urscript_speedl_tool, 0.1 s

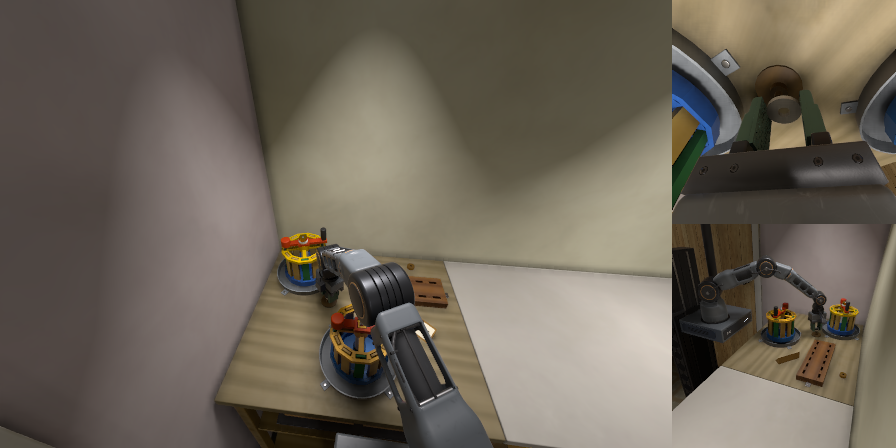R -23 719 561, -1 100 1, 60 1 -80, 35. Base. Camera 769, 0 59 81, 100 0 0

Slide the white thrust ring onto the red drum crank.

speedl(in_tool([-0.016, 0.097, -0.205, -0.05, 0.02, 0.26]), a=5)
rq_move(255)
set_base([0.000, 0.000, 0.00])
